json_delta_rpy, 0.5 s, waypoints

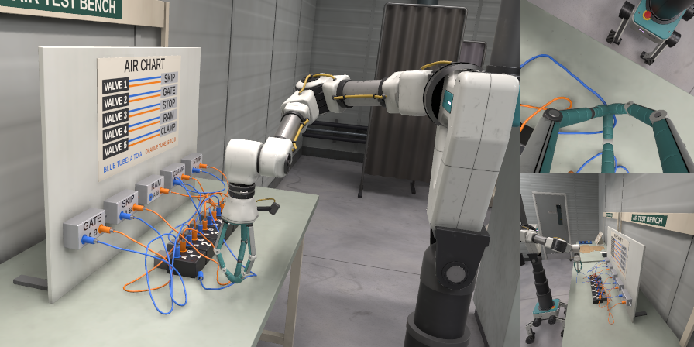R 449 -87 62, 0 -1 -100, 3 100 -1, 0, tips 0 -3 200, 5 4 201, -4 3 201. Base. Camera 183 948 607, 21 -94 -26, -97 -23 7

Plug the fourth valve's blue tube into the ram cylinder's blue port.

{"arm": {"position": {"x": 12.9, "y": 36.0, "z": 56.0}, "rotation": {"roll": 0.1, "pitch": 0.0, "yaw": 0.0}, "grip": 0.21, "thumb": {"thumb_x": 0.0, "thumb_y": 21.6, "thumb_z": -9.7}, "index": {"index_x": -27.7, "index_y": -17.1, "index_z": -15.1}, "middle": {"middle_x": 27.4, "middle_y": -17.4, "middle_z": -14.8}}, "base": {"forward": 0.0, "left": -0.3, "turn_left": 0.0}}
